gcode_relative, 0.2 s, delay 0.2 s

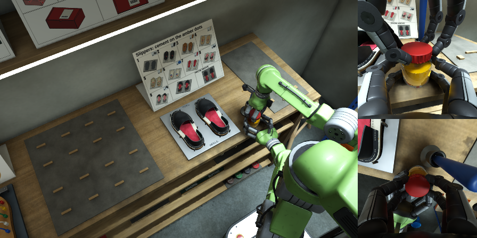R 481 -73 79, 0 -1 -100, 30 -95 0, 31, tips 18 -24 145, 18 24 146, -18 26 146, -18 -25 145. L 476 -75 34, 96 -17 -22, -18 -98 0, 53, tips 19 33 146, 18 -36 147, -18 -37 146, -18 33 145. Base. Camera 8 597 1192, 47 -28 -84, -51 -86 0

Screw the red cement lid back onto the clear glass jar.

T1 G91 G1 X0.0 Y0.0 Z0.0 A0.0 B0.0 C0.0 S16.4
T2 G91 G1 X0.0 Y0.0 Z0.0 A0.0 B0.0 C0.0 S53.9
T2 M100 (thumb) 0.0 11.0 2.0
T2 M100 (index) -1.0 -18.4 4.0
T2 M100 (middle) -1.0 -18.4 3.1
T2 M100 (ring) -1.0 16.2 3.0
